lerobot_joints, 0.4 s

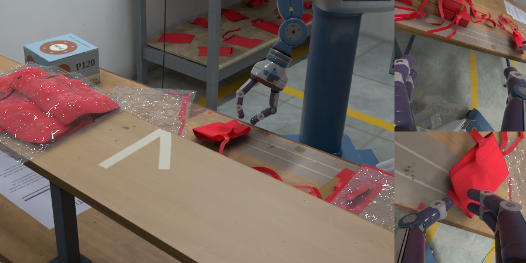R joints 134 17 110 -96 -34 175, 557 -407 811, 27 -47 -84, -24 -88 41, 18, tips 0 -18 145, 12 17 147, -12 18 147. L joints 135 -5 101 99 -45 -25, 642 37 911, 43 -70 -57, -66 -68 33, 126, tips 0 75 145, 12 -74 147, -12 -74 147. Torso joints 635. Camera 2009 -675 1598, -87 8 -49, 9 100 2
{"right_j1.pos": 134.2, "right_j2.pos": 17.2, "right_j3.pos": 109.6, "right_j4.pos": -96.3, "right_j5.pos": -34.1, "right_j6.pos": 174.9, "right_grip.pos": 15, "right_thumb_x.pos": 0.0, "right_thumb_y.pos": -18.0, "right_thumb_z.pos": 145.5, "right_index_x.pos": 11.5, "right_index_y.pos": 17.4, "right_index_z.pos": 146.6, "right_middle_x.pos": -11.5, "right_middle_y.pos": 17.7, "right_middle_z.pos": 146.6, "left_j1.pos": 134.8, "left_j2.pos": -5.0, "left_j3.pos": 101.0, "left_j4.pos": 99.1, "left_j5.pos": -45.3, "left_j6.pos": -25.1, "left_grip.pos": 100, "left_thumb_x.pos": 0.0, "left_thumb_y.pos": 75.1, "left_thumb_z.pos": 145.4, "left_index_x.pos": 11.5, "left_index_y.pos": -74.1, "left_index_z.pos": 146.5, "left_middle_x.pos": -11.5, "left_middle_y.pos": -74.1, "left_middle_z.pos": 146.5, "t1.pos": 635.3}

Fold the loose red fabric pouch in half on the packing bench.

{"right_j1.pos": 134.3, "right_j2.pos": 17.4, "right_j3.pos": 109.6, "right_j4.pos": -96.5, "right_j5.pos": -34.0, "right_j6.pos": 174.8, "right_grip.pos": 5, "right_thumb_x.pos": 0.0, "right_thumb_y.pos": -10.3, "right_thumb_z.pos": 144.0, "right_index_x.pos": 11.5, "right_index_y.pos": 10.4, "right_index_z.pos": 145.6, "right_middle_x.pos": -11.5, "right_middle_y.pos": 10.6, "right_middle_z.pos": 145.6, "left_j1.pos": 134.8, "left_j2.pos": -5.0, "left_j3.pos": 101.0, "left_j4.pos": 99.1, "left_j5.pos": -45.3, "left_j6.pos": -25.1, "left_grip.pos": 100, "left_thumb_x.pos": 0.0, "left_thumb_y.pos": 75.1, "left_thumb_z.pos": 145.4, "left_index_x.pos": 11.5, "left_index_y.pos": -74.1, "left_index_z.pos": 146.5, "left_middle_x.pos": -11.5, "left_middle_y.pos": -74.1, "left_middle_z.pos": 146.5, "t1.pos": 635.3}
